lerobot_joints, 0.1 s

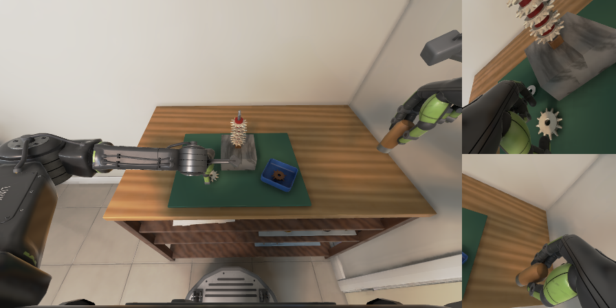R joints 132 82 -97 129 -98 100 -114, 370 -360 1110, 0 1 -100, 91 -41 0, 19, tips 15 28 124, 24 65 126, 5 60 124, -10 43 56, -22 42 51. L joints 79 33 -99 116 38 -80 92, 461 74 839, 0 0 -100, -100 0 0, 34, tips 15 -13 110, 15 -81 111, 6 -44 74, -10 -40 66, -22 -39 59. Torso joints 383. Base. Head 0 49. Camera 100 -2 1349, 66 0 -75, 0 -100 0
{"right_j1.pos": 132.5, "right_j2.pos": 82.0, "right_j3.pos": -96.7, "right_j4.pos": 128.7, "right_j5.pos": -98.2, "right_j6.pos": 100.0, "right_j7.pos": -114.4, "right_grip.pos": 20, "right_thumb_x.pos": 14.7, "right_thumb_y.pos": 28.0, "right_thumb_z.pos": 124.4, "right_index_x.pos": 23.9, "right_index_y.pos": 64.7, "right_index_z.pos": 125.6, "right_middle_x.pos": 5.5, "right_middle_y.pos": 59.9, "right_middle_z.pos": 123.9, "right_ring_x.pos": -9.8, "right_ring_y.pos": 43.2, "right_ring_z.pos": 55.7, "right_little_x.pos": -22.3, "right_little_y.pos": 42.0, "right_little_z.pos": 50.5, "left_j1.pos": 79.4, "left_j2.pos": 32.9, "left_j3.pos": -99.2, "left_j4.pos": 116.1, "left_j5.pos": 37.7, "left_j6.pos": -79.7, "left_j7.pos": 91.6, "left_grip.pos": 36, "left_thumb_x.pos": 15.1, "left_thumb_y.pos": -12.9, "left_thumb_z.pos": 109.9, "left_index_x.pos": 15.1, "left_index_y.pos": -81.2, "left_index_z.pos": 111.2, "left_middle_x.pos": 6.2, "left_middle_y.pos": -43.7, "left_middle_z.pos": 73.9, "left_ring_x.pos": -10.2, "left_ring_y.pos": -40.3, "left_ring_z.pos": 65.8, "left_little_x.pos": -21.8, "left_little_y.pos": -39.1, "left_little_z.pos": 59.2, "t1.pos": 382.5, "forward.pos": 0.0, "left.pos": 0.0, "turn_left.pos": 0.0, "pan.pos": -0.1, "tilt.pos": 48.6}

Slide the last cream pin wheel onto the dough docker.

{"right_j1.pos": 132.5, "right_j2.pos": 81.9, "right_j3.pos": -96.7, "right_j4.pos": 128.6, "right_j5.pos": -98.1, "right_j6.pos": 100.0, "right_j7.pos": -114.4, "right_grip.pos": 4, "right_thumb_x.pos": 18.2, "right_thumb_y.pos": 49.9, "right_thumb_z.pos": 117.4, "right_index_x.pos": 21.1, "right_index_y.pos": 47.2, "right_index_z.pos": 119.1, "right_middle_x.pos": 5.5, "right_middle_y.pos": 54.4, "right_middle_z.pos": 121.3, "right_ring_x.pos": -9.9, "right_ring_y.pos": 43.4, "right_ring_z.pos": 55.6, "right_little_x.pos": -22.1, "right_little_y.pos": 42.0, "right_little_z.pos": 50.5, "left_j1.pos": 78.9, "left_j2.pos": 32.5, "left_j3.pos": -99.3, "left_j4.pos": 115.6, "left_j5.pos": 37.2, "left_j6.pos": -80.0, "left_j7.pos": 92.1, "left_grip.pos": 36, "left_thumb_x.pos": 15.1, "left_thumb_y.pos": -12.9, "left_thumb_z.pos": 109.9, "left_index_x.pos": 15.8, "left_index_y.pos": -80.7, "left_index_z.pos": 110.6, "left_middle_x.pos": 6.2, "left_middle_y.pos": -43.7, "left_middle_z.pos": 73.8, "left_ring_x.pos": -10.2, "left_ring_y.pos": -40.3, "left_ring_z.pos": 65.6, "left_little_x.pos": -21.6, "left_little_y.pos": -39.0, "left_little_z.pos": 59.3, "t1.pos": 382.5, "forward.pos": 0.0, "left.pos": -0.1, "turn_left.pos": 0.0, "pan.pos": 0.0, "tilt.pos": 48.6}
